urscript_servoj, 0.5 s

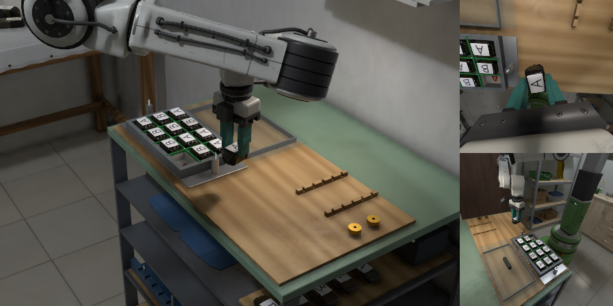R joints 40 79 -111 110 -108 75 55, 687 106 128, 0 0 -100, 33 -94 0, 36. Torso joints 494. Base. Camera 73 -993 871, 41 75 -52, 88 -47 1
servoj([0.6957, 1.3754, -1.9323, 1.9122, -1.8823, 1.3075, 0.9550])
rq_move(156)
set_torso([0.494])
set_base([0.000, 0.000, 0.0000])

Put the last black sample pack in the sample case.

servoj([0.5827, 1.3953, -1.9522, 1.9309, -1.8816, 1.2837, 0.7014])
rq_move(162)
